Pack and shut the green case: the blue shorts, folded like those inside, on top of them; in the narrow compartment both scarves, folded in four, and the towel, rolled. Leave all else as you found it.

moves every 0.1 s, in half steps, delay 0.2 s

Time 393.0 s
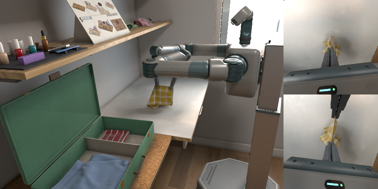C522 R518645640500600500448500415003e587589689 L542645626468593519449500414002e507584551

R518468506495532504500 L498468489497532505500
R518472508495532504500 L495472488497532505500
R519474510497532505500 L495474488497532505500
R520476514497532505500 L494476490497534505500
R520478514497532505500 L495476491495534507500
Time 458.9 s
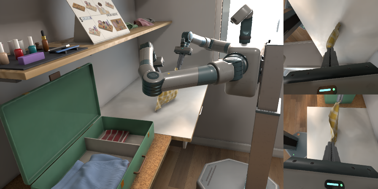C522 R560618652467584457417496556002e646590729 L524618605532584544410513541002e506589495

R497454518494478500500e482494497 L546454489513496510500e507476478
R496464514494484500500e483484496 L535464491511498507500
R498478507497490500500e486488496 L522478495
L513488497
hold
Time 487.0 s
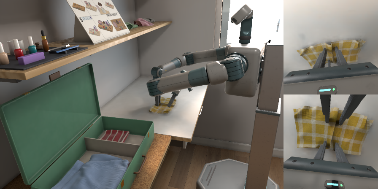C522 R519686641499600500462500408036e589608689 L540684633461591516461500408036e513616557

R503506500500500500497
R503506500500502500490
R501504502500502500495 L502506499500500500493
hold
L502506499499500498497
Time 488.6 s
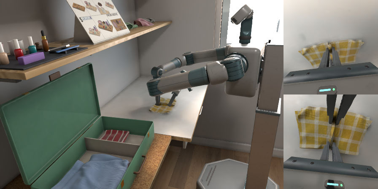C522 R519686641500600500461500408012e589608689 L540684633461591516461500408012e513616557

hold
R503504500
R503504500500500500496 L502506499499500498496
hold
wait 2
R501498502 L502500499
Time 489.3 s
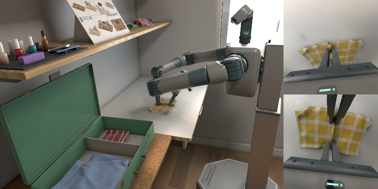C522 R519685641500600500461500408011e589608689 L540684633461591516461500408011e513616557

R501490502 L502494499
R501478502 L502480499
R503464500500498500492 L503468497500498500500
R502450499500498500497 L503454497502498499492
R502440499 L505446496
R502438499499500498497 L505442496500500500497
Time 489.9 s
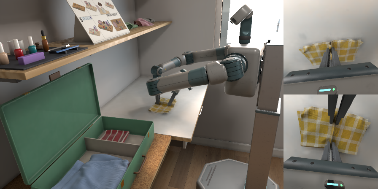C522 R519682642500600500461500408002e589607689 L540681633461591516461500408009e512615557

R503436500 L504440499
R503440500 L504444499500500500500e492460507
R503446500 L504450499e492448509
R502456499 L504458499e492444509
R502466499 L503470497e493452504
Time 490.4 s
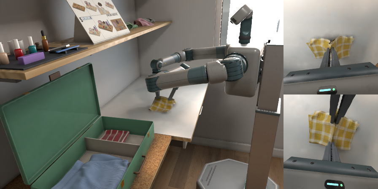C522 R519671642500600500461500408002e588600690 L540670632461591516461500408006e511609558

L503480497e496470501
Le498482501
hold
hold
hold
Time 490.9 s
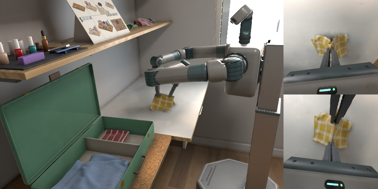C522 R519666642501600500461500408002e588597691 L541666632461591516461500408006e510601559

hold
R503484497 L505486496
R503470497501504502500 L505472493500504500500
R506448498501508502500 L505448490500508500500
R509430495501512502500 L507430486500512500500
R512414495500514500500 L508414485500514500500
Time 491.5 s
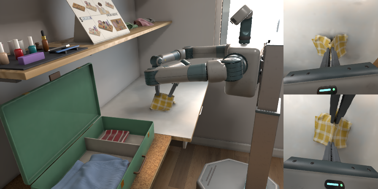C522 R519664642500600500461500408002e588596691 L541664632462591517461500408006e509600559

R512406495500516500500 L508406482500518500500
R513410497500518500500 L508412482500518500500e489436475
R513418497501520502500 L506422482498520501500
R514434498500524503500 L504436483498524501500
R516448500498530504500 L503448485497528503500
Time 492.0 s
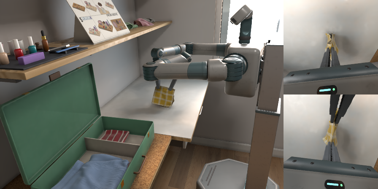C522 R521649641500600500453500412002e588587692 L542649629463591521452501412006e507589555

R515458503495532504500 L500458484495530504500
R517464504495534504500 L500464487494532505500
R518468506495532504500 L498468486494532505500
R518472506497534505500 L497472487497532505500
R519474507497534505500 L497474487497532505500
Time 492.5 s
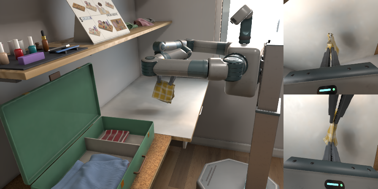C522 R523638641498600499437497422002e590582694 L542638626466590526437498423006e506581550

R518476508497534505500 L497476487497532505500
R518478508497532505500 L495478488497534505500
R519480510494532505500 L495480488497534505497
R519480510494532505500 L495482491497534505500
R519480510495534507500 L495482491495532507500
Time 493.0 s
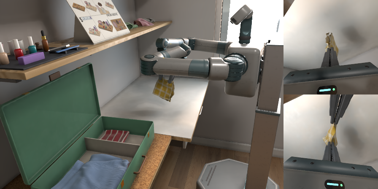C522 R526633642494600497421493439002e594580699 L541633624469590531421493439003e504577542

R519480510497534505500 L496482493495532507500
R519482510497534505500 L496480495495532507500
R518482508497532505500 L497480497497534505500
R518482508497532505500 L496480498497534505500
R518482506500532506500 L496482498497532505500
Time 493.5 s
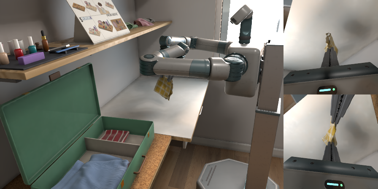C522 R530630644489599496410488458002e599579703 L539630623472590535410488458003e503576535

R518480506500534506500 L496482501498532507500
R517480504501534507500 L494480502500532506500
R517480504501534507500 L494480502501534507500
R517482504501532507500 L493480504501534507500
R517482504501532507500 L493480504501534507500e500496469
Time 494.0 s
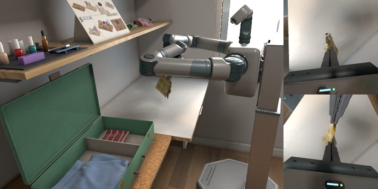C522 R533626646484599498403484480002e602577706 L538627623477589539403484480003e503574529

R518482506501534507500 L493482504501532507500e500494469
R518482506501534507500 L494482505501532507500
R518482506501534507500 L494482505502532506500
R518482503501532507500 L491482505502534509500
R518482503501532507500 L490482506502534509500
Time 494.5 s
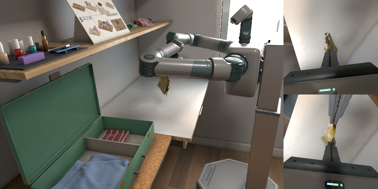C522 R536623647479598503402479502002e604574707 L536623624483588544402480502003e503573523

R518482503501532507500 L490484506501534507500
R518484503501534507500 L491484508501532507500
R518484503500534506500 L489484509501532507500
R518486503500534506500 L491484511501532507500
R518486503501532507500 L491484511501532507500
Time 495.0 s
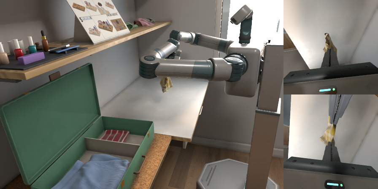C522 R539620647476597508406474523002e605571708 L534620625489587548406475524003e503574518

R518486503502530506500 L491486511502530506500
R517488501502528506500 L491488511502528506500
R514490501501522504500e500484497 L492490507501522504500
R510494499500516503500e503478497 L494494505501518504500
hold
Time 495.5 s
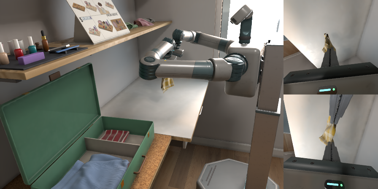C522 R542618648474596514415471543002e606568707 L532618627496586550414471543003e503575516

R506496500500506500500
hold
hold
hold
hold
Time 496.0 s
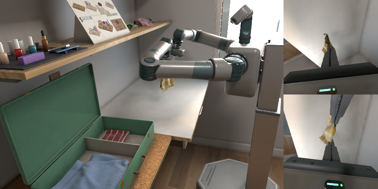C522 R543617648474595516418470549002e606565707 L530617628498586551419469549003e503576516

B500504501
B499511504
B497521507
B496531510
L499496490 B495541512
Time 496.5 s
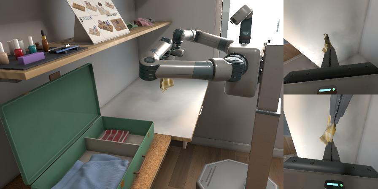C522 R541617646474595516418470549002e605565705 L529617625498586551418469549003e502576513

B493549515
B492555518
B491561520
B491565521
B491568522
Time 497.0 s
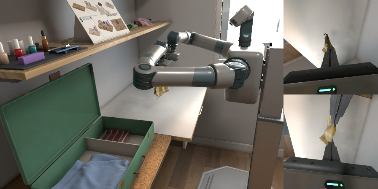C522 R527617616473595515416470544002e589565681 L516617595495586551416469544003e496576485

B490569523
B490569522
B490567522
B491564521
B492559519
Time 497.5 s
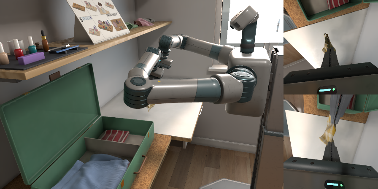C522 R509617571472595513412470537002e566565642 L500617549491586550412469537003e489575439

B493553517
B494546515
B495538513
B496528509
B497518506
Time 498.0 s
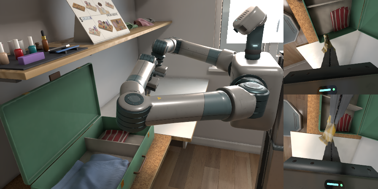C522 R498617534472595511410470531002e549565608 L490617512488586550410469531003e487575400

B499509503
hold
hold
hold
hold
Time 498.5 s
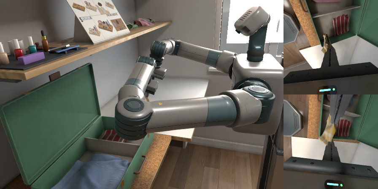C522 R496617526471595510410470530002e545565598 L488617504487586549410469530003e486575389

hold
hold
hold
hold
hold
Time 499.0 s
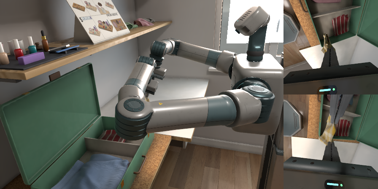C522 R496617526471595510410470530002e544565597 L488617503487586549410469530003e486575388

R503498500
hold
R500498500 L500498500
R494500502 L493500501500500503500
R483502504500500503500 L480502504
